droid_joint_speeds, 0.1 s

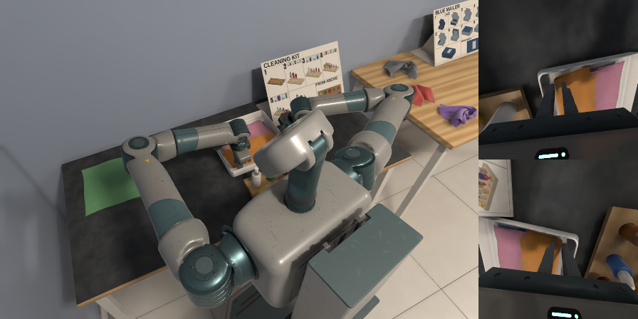R joints 72 76 -82 134 -112 76 -19, 479 -373 830, 26 3 -96, -95 19 -25, 18. L joints 90 -1 -101 102 -108 75 4, 519 -165 831, 23 -13 -96, 95 -19 25, 17. Torso joints 634. Base. Camera -184 315 1810, 55 -38 -75, -60 -80 -4

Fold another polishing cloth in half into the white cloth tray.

[0.02, 0.01, 0.02, 0.01, 0.04, 0.03, -0.01, 0.82, 0.02, -0.02, 0.02, 0.01, 0.02, 0.02, 0.02, 0.83, 0.000, 0.000, 0.000, 0.00]
